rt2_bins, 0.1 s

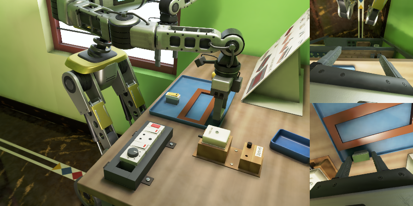R 611 -132 39, 0 0 -100, -19 98 0, 58. L 280 60 56, 0 0 -100, 0 100 0, 110. Camera 870 -801 470, -51 69 -51, 79 61 2

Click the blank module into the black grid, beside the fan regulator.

0 128 128 128 128 128 128 214 128 128 128 128 128 128 0
